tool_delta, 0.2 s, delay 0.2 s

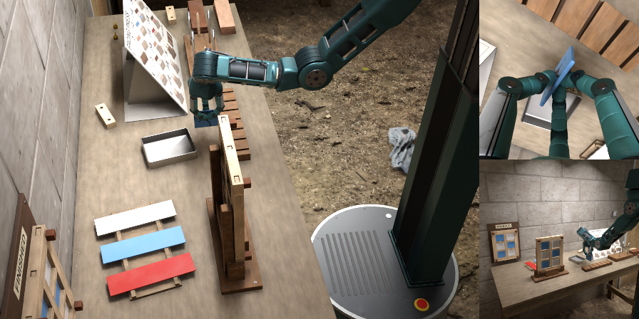R -110 1030 1250, -2 100 9, 17 9 -98, 3, tips 0 -13 153, 8 4 152, -7 4 152. Base. Camera 1926, -1 70 72, 100 2 0

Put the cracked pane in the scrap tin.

R479507502511494485497t500509496i496496498m503495497
